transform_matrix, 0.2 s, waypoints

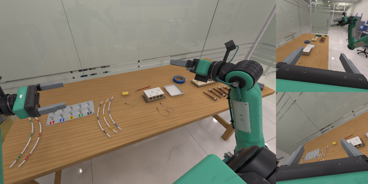R 450 -444 423, 97 12 -22, 1 -90 -44, 110. L 577 22 366, -5 -100 -7, -99 6 -10, 110. Camera 129 -45 652, 68 -40 -61, -50 -86 0
right matrix: 0.251 0.012 0.968 0.450 -0.426 -0.897 0.121 -0.444 0.869 -0.443 -0.219 0.423; gripper: 0.110
left matrix: -0.105 -0.993 -0.048 0.577 -0.066 0.055 -0.996 0.022 0.992 -0.102 -0.072 0.366; gripper: 0.110

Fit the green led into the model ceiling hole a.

right matrix: 0.315 -0.077 0.946 0.471 -0.538 -0.835 0.111 -0.436 0.782 -0.544 -0.304 0.401
left matrix: -0.106 -0.993 -0.048 0.577 -0.065 0.055 -0.996 0.022 0.992 -0.103 -0.071 0.366
